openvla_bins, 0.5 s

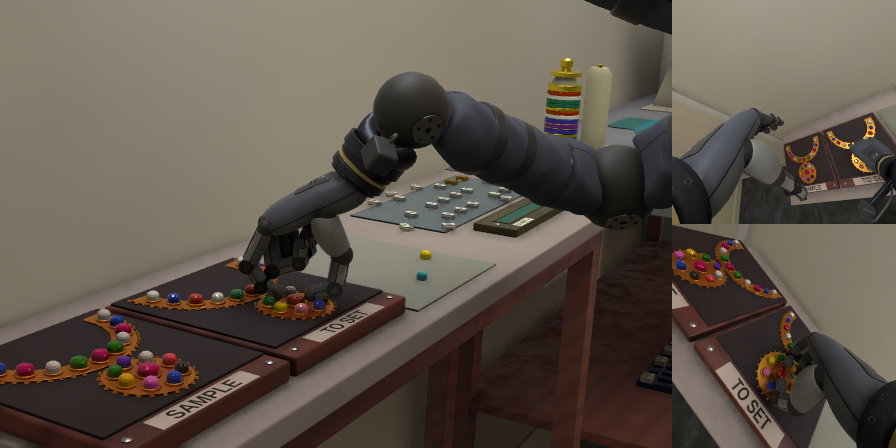R -41 77 1035, -4 97 25, -99 -7 13, 11, tips 18 29 107, 18 64 108, 7 45 63, -10 42 56, -22 42 51. L -75 -231 855, -4 97 25, 95 11 -29, 96, tips 15 12 123, 21 -106 124, 4 -106 125, -13 -107 122, -28 -104 102. Camera 360, 4 -97 -25

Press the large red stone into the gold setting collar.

128 122 127 128 128 128 31 128 128 128 127 129 128 128 128 136 129 127 134 128 126 132 128 128 128 128 128 128 255 128 128 128 128 128 128 128 128 128 128 128 128 128 128 128
